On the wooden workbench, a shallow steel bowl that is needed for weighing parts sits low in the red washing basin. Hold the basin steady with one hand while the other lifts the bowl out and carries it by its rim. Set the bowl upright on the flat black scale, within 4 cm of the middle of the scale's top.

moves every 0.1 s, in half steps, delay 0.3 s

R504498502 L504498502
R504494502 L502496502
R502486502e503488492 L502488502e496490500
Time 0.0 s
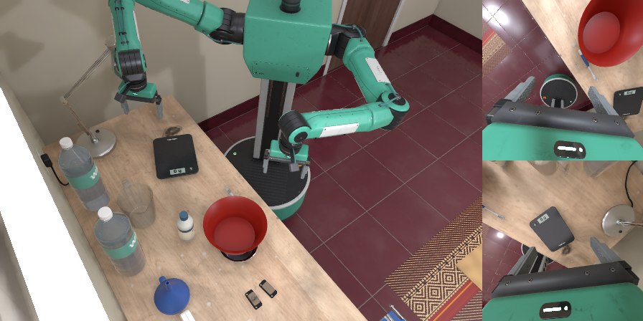C552 R423726471500600499401500516110e404655563 L542737418500600501401500517110e625699457

R502476502e501476492 L502476502e496478500
R502466504e501464492 L504464502e496468500
R504456504e501458492 L504458502e496462500
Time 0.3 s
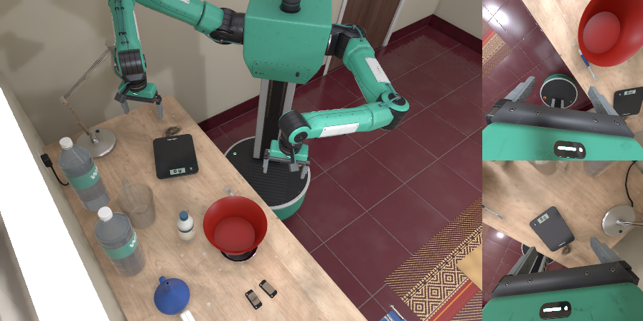C552 R423726472500600499401500517110e404655563 L542737418500600501401500517110e625699457

R504448502e503452492 L504448502e496454500
R504440502e505450494 L504440502e494448499
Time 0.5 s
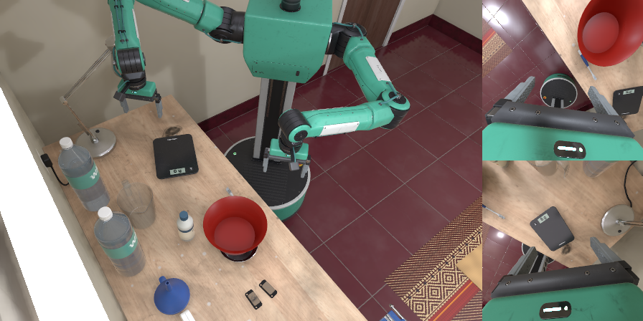C552 R423724471500600499401500517110e404653563 L542734418500600501401500517110e625696457

R502448502e503456494 L502450502e494456499
R502450502e503456492 L502452502e494458499
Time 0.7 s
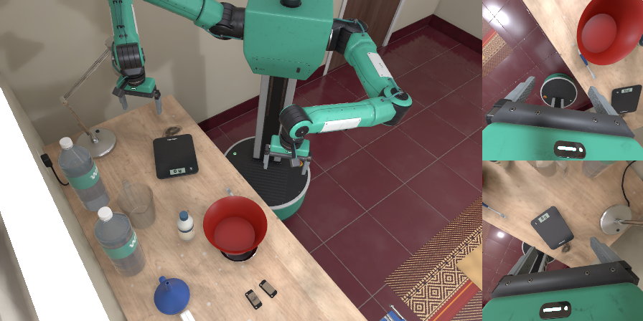C552 R423719472500600499401500516110e404649563 L542730418500600501401500517110e625692457

R502458502e503456492 L502458502e496460500
R504456502e503458492 L504458502e496460500
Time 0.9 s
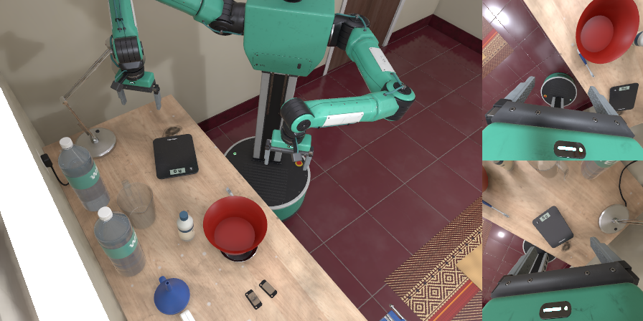C552 R423714472500600499401500517110e404643563 L542724418500600501401500517110e625687457

R504458502e501460492 L504460502e496462500
R504456502e501458492 L504456502e496460500
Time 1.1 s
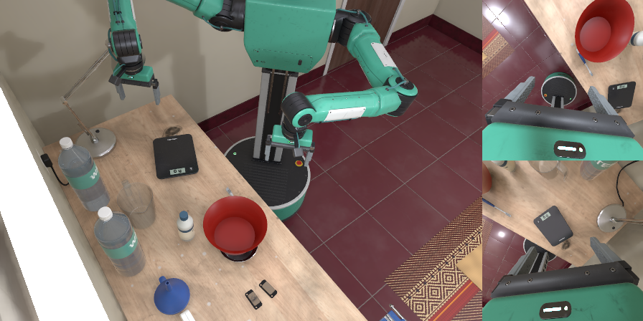C552 R423708472500600499401500517110e404639563 L542719418500600501401500517110e625682457

R502458502e501456492 L502458502e496460500
R502454502e503454492 L502454502e496458500
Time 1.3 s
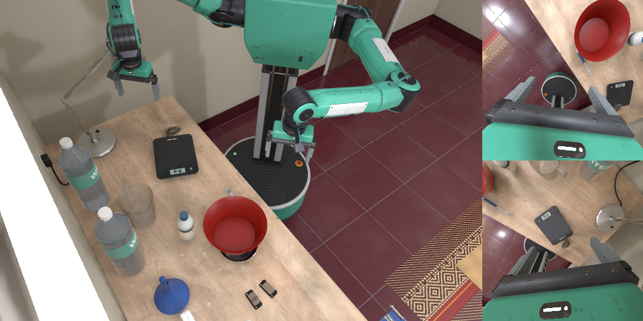C552 R423704472500600499401500517110e404634563 L542715418500600501401500517110e625678457

R504456502e503456492 L504456502e496458500
R504456502e503458492 L504456502e496460500
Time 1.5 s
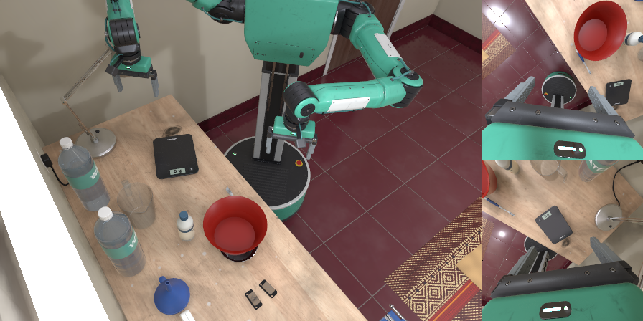C552 R423700472500600499401500517110e404630563 L542710418500600501401500517110e625673457

R504456502e503458492 L504458502e496462500
R504460502e501460492 L502462502e496464500
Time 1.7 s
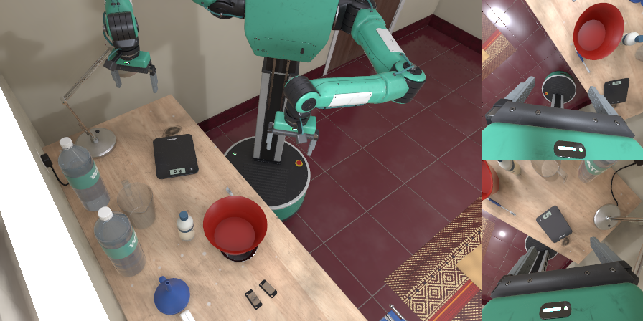C552 R423695472500600499401500517110e404625563 L542706418500600501401500517110e625669457

R502456502e501458492 L504458502e496460500
R502454502e503454492 L504456502e496458500
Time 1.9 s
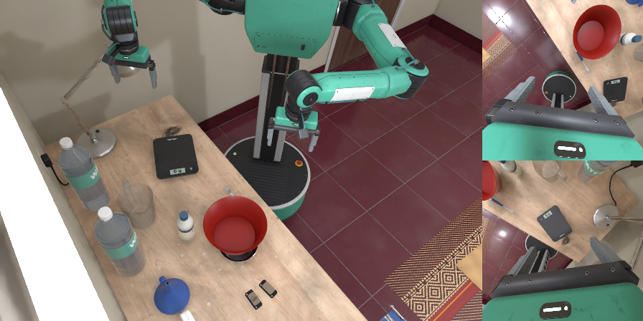C552 R423691472500600499401500517110e404621563 L542701418500600501401500517110e625664457

R504456502e503456492 L504456504e496460500
R504458504e501458492 L504458504e494462499
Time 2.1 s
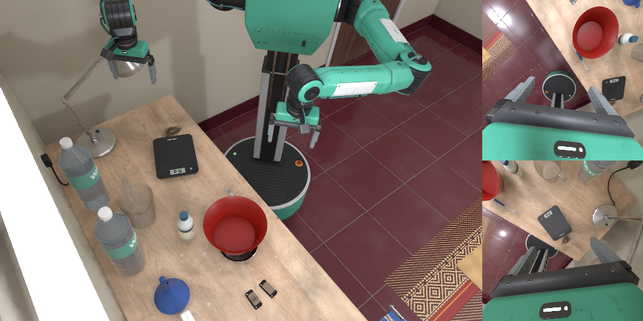C552 R423687472500600499401500517110e404617563 L542697418500600501401500517110e625660457

R504462502e501458490 L502462502e496462500
R504470502e501462490 L502470502e496468500
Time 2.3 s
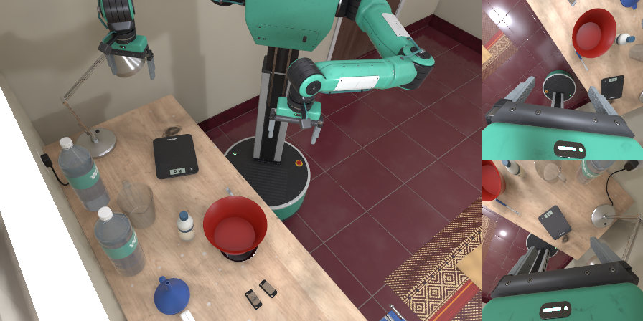C552 R423682471500600499401500517110e404612563 L542693418500600501401500517110e625656457

R504480502e501476490 L504482502e496480500
hold
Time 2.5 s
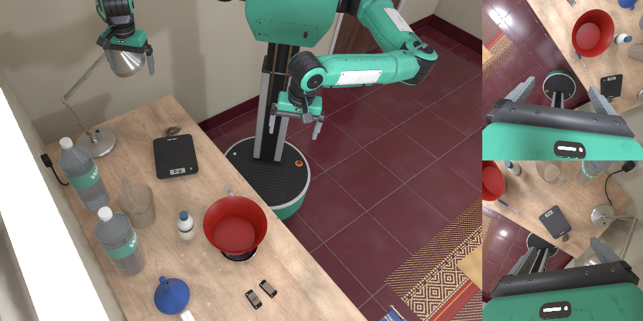C552 R423678472500600499401500516110e404608563 L542688418500600501401500517110e625651457

hold
hold
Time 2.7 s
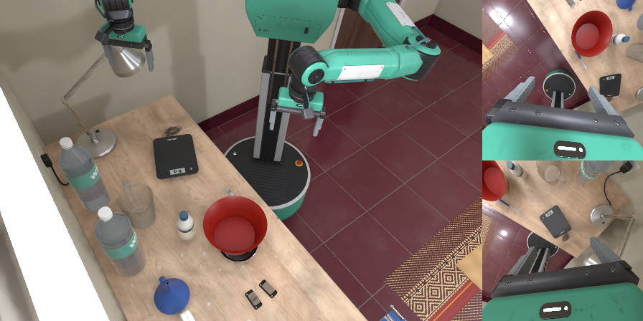C552 R423674471500600499401500516110e404604563 L542685418500600501401500517110e625648457

hold
L502496502
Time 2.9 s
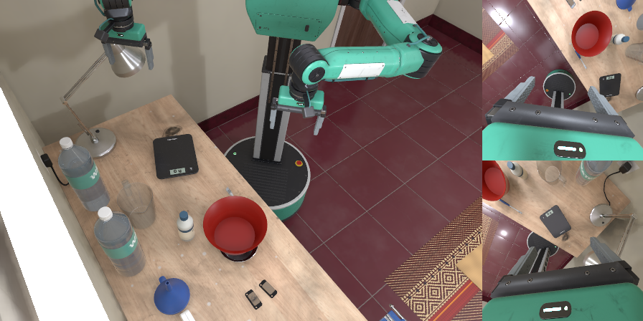C552 R423674472500600499401500516110e404603563 L542684418500600501401500517110e625647457

hold
R500496504
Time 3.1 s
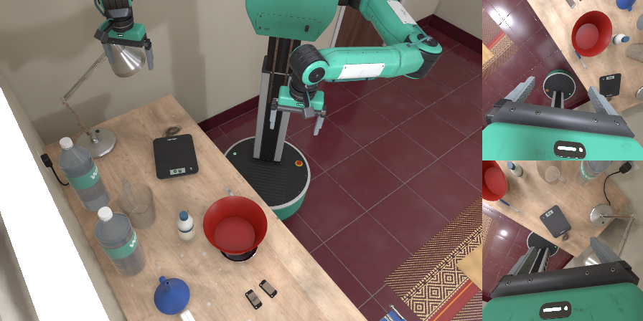C552 R423674471500600499401500516110e404603563 L542684418500600501401500517110e625647457

R495496506
R491494509498500502500
R487490513496500502500e499498512
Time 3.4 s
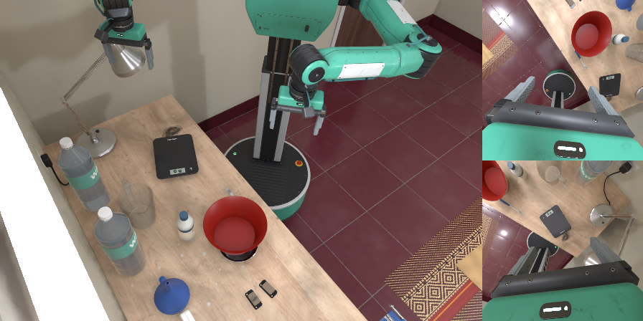C552 R423674472500600499401500516110e404603563 L542684418500600501401500517110e625647457

R481488514494502501500e499498516
R476486516494502503500e496502520
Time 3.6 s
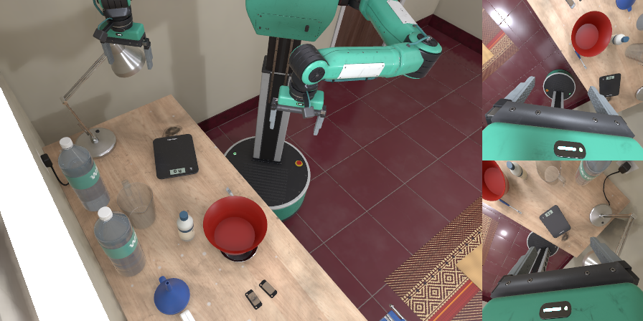C552 R422674472500600499401500517110e404603563 L542684418500600501401500517110e625647457

R472488520494500503500e496506524
R468488523494500503500e495506530
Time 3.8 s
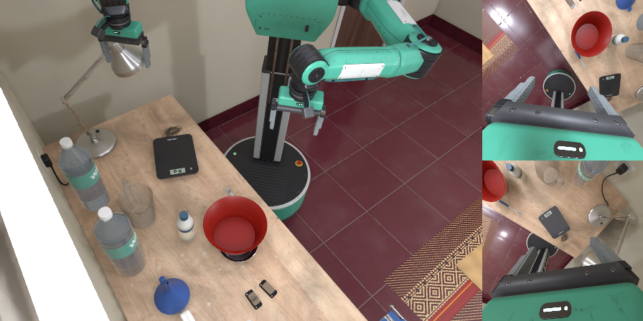C552 R420673473499600497401500517110e403603565 L542684418500600501401500517110e625647457

R466488525494502503500e493510534
R465488527492500503500e491516535
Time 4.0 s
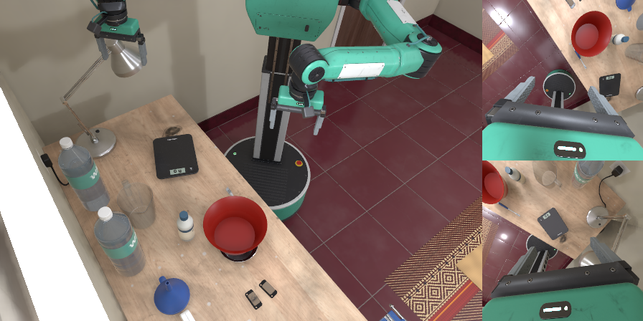C552 R417672475498600495402499517110e403604568 L542684418500600501401500517110e625646457

R465490527492500503500e491518537
R465492529490500503500e492520539
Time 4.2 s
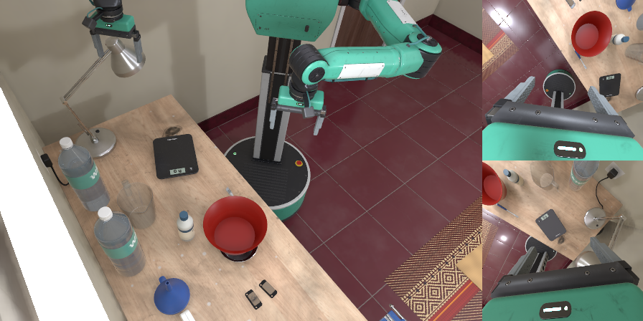C552 R413671477497600492402498518110e402605572 L542684418500600501401500517110e625647457

R467496527490498501500e490526539
R469500527490496501500e491532537
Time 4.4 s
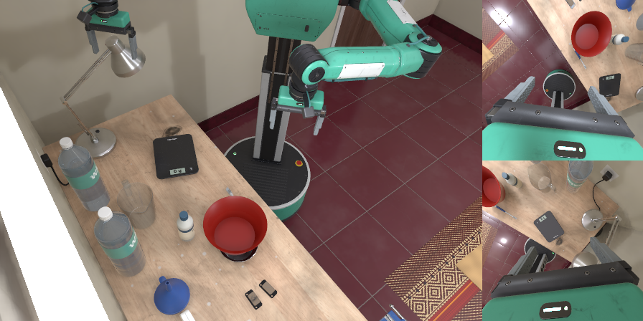C552 R409670479496599489402498518110e401607577 L542684418500600501401500517110e625647457

R472502524490496501500e489538533
R478506522490496503500e489540531
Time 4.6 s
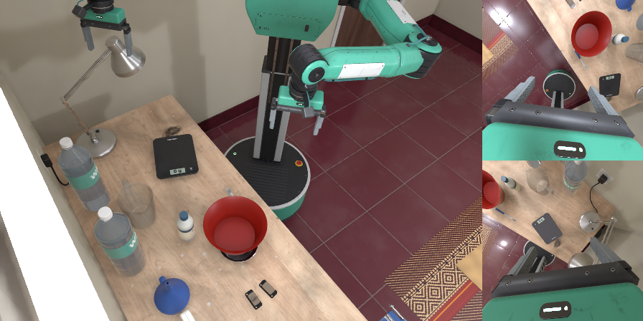C552 R405669482496599485402498518110e400610582 L542684418500600501401500517110e625647457

R482510517490494503500
R489512513490492501500
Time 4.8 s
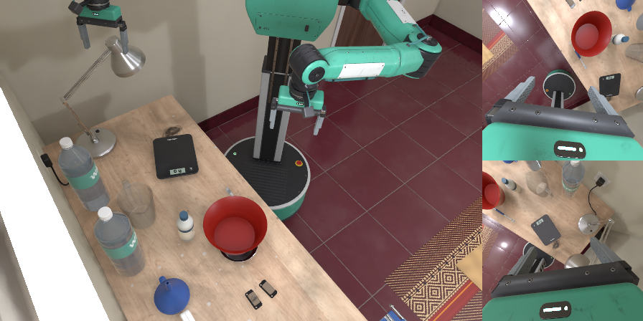C552 R401670485496598482401499516110e398614587 L542684418500600501401500517110e625647457

R493512507490490501500e488554517
R500512500488488501500e487562509
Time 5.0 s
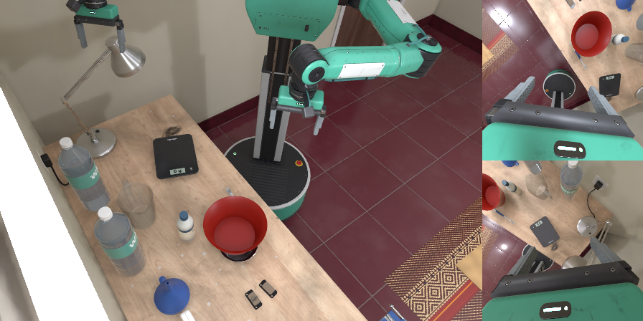C552 R398671486495597478401499515110e397618591 L542684418500600501401500517110e625646457

R507514493488486501500e488562503
R513514487488484503500e488562495
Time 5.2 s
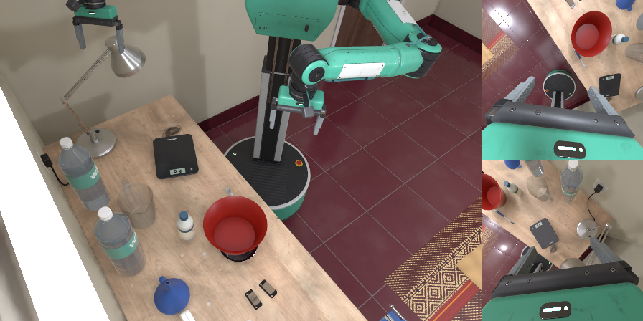C552 R397672487496596474401499511110e396623594 L542684418500600501401500517110e625646457

R520512480488482505500e487566487 L504498502
R526508474488482505500e488566481
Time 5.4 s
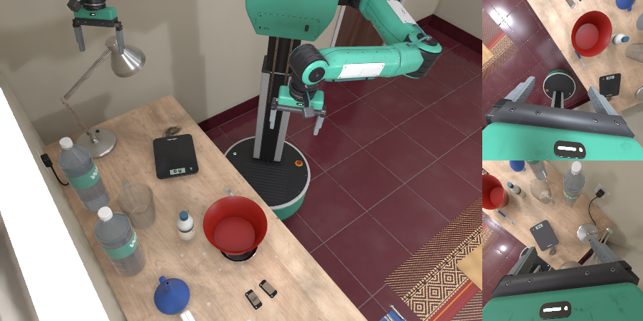C552 R397674487497595469400499507110e395629596 L542684418500600501401500517110e625647457

R531504469488482505500e487564471
R535500463487480507500
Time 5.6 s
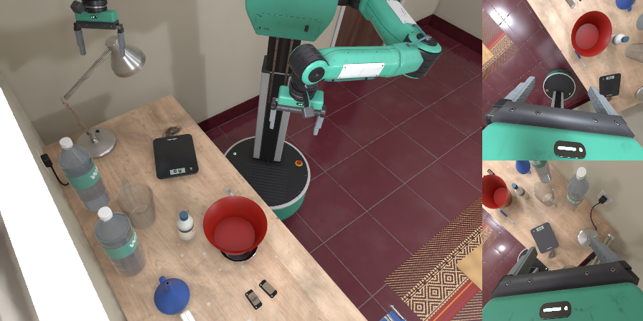C552 R398676485498594465400499501110e394634597 L542684418500600501401500517110e625647457

R540494459487478507500
R544492460487478509500e492546455
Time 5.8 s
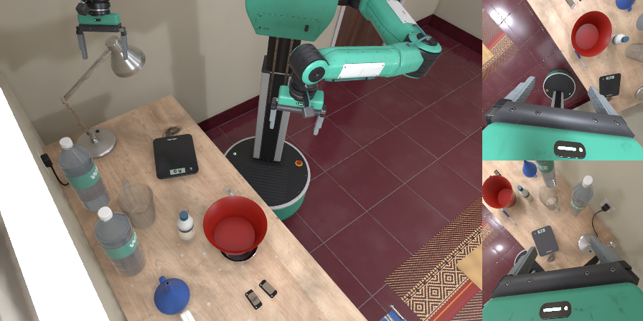C552 R400677482499592461400497494110e393640595 L542684418500600501401500517110e625647457

R546486458487478509500
R548482458487478511500e495536447
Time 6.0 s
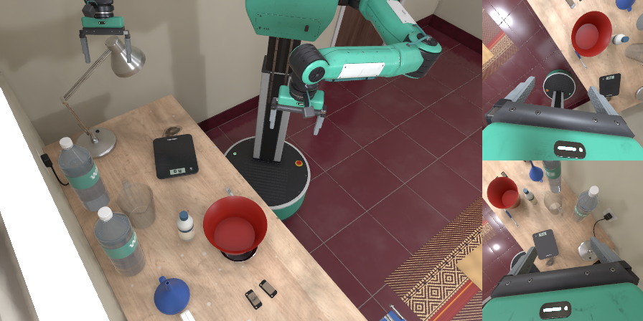C552 R404677477500590457401494487110e392646592 L542684418500600501401500517110e625647457

R548480458489480511500e496516449 Le494502501
R548472460489480513500e496508451
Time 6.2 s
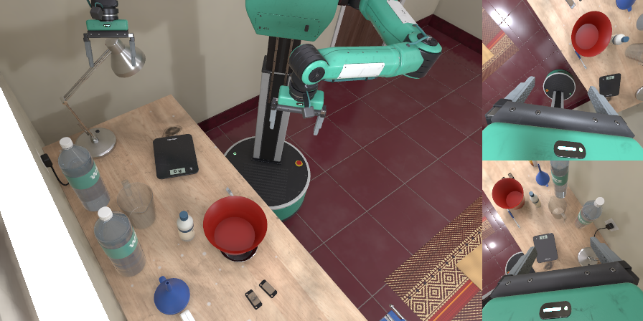C552 R408676473501588453403490479110e391650588 L542684418500600501401500517110e625647457

R548472462489480513500e498510452
R545472466489482511500e500508454
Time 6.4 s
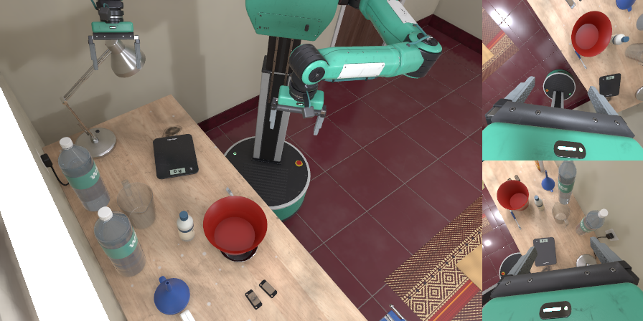C552 R413674468501586449405485472110e391654584 L542684418500600501401500517110e625646457

R543470470489484511500e502502456
R541472473491484511500e502500458
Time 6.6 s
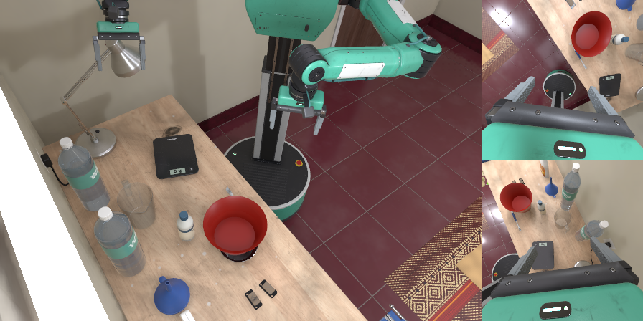C552 R418672464501584446408480466110e391654579 L542685418500600501401500517110e625647457

R536474477491486511500e501498464
R534474481491488511500e503496466
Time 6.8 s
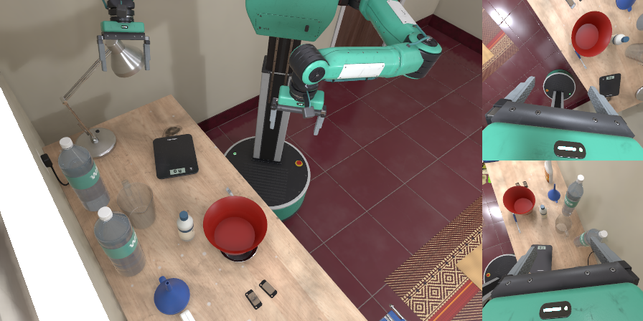C552 R422669460502582443411475461110e391655574 L542684418500600501401500517110e625647457

R529476485493490509500e503496468
R527480488495490508500e502494474
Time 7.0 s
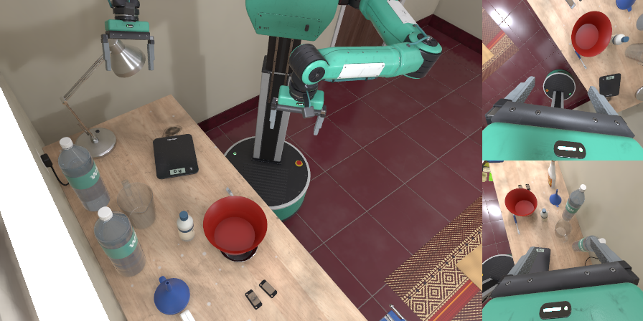C552 R426666457501580441415470457110e391655571 L542684418500600501401500517110e625647457

R521484492495492508500e502496480
R517486493e502496482
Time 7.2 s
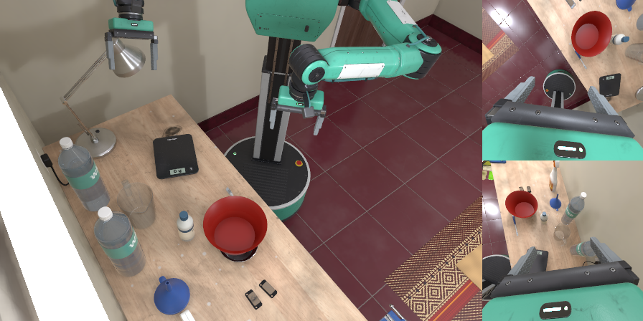C552 R429664455501579438418465455110e391654568 L542684418500600501401500517110e625647457

R510490497498498502500
hold
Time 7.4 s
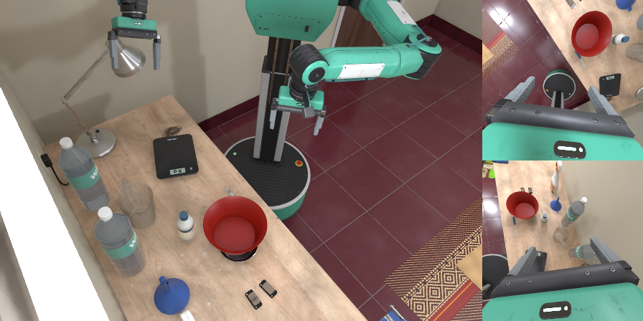C552 R431662453501578437421462452110e391654565 L542684418500600501401500517110e625647457

R504496502
R504498502
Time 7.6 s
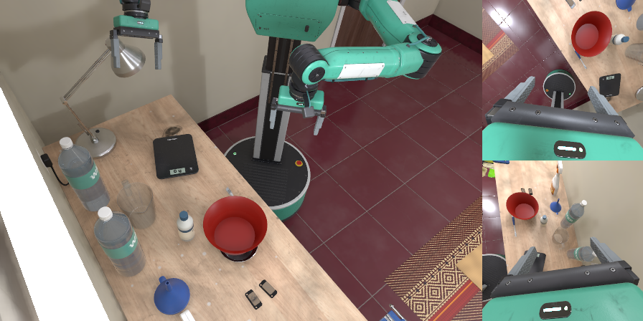C552 R433661452500577436422461452110e392653564 L542684418500600501401500517110e625647457

R504498502500500502500
hold
R515494491500504496492 L500516500500496504495
R533488471503512490500 L494546495497488510500
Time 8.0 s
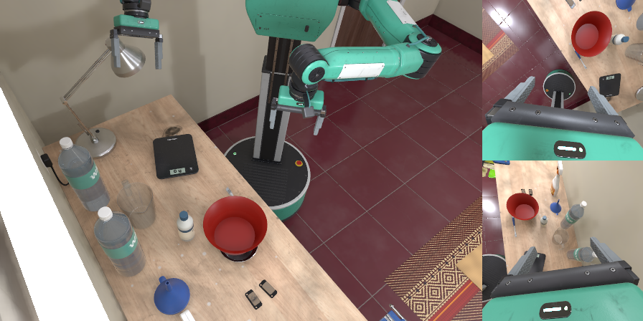C552 R433661452501577436422460452110e392653563 L542684418500600501401500517110e625647457

R553484448507518487490 L491576489497482514491
R564486435510522483500 L487592485499478516500
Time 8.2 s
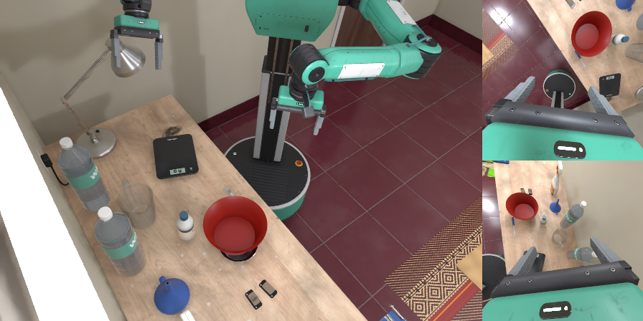C552 R433661452500577436422460452110e392653563 L542684418500600501401500517110e625647457

R566494434508524481489 L485600485498476518493
R564508439508526481500 L483596486496476520500
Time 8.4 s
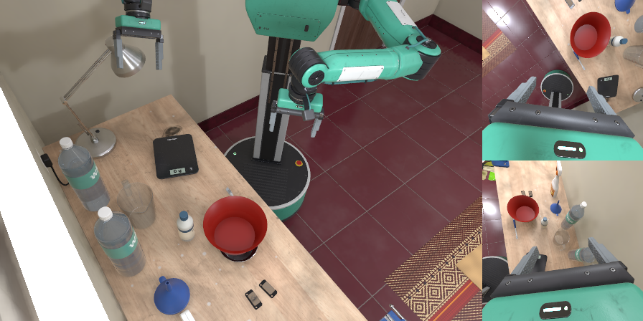C552 R435660450500577437419463454102e393653558 L541688418497600500401497513105e626650457

R559526447508524483491 L483594490494476520494
R554546453508522483500 L485592491496476520500
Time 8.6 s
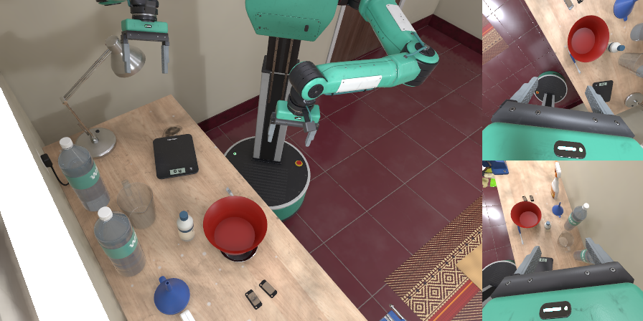C552 R442659443501580440413470460092e396654546 L539698416492600499400492505098e627656457

R546564460505522484494e531524447 L485596489496476518493
R539578465505518486500e523530464 L483596486496476518500
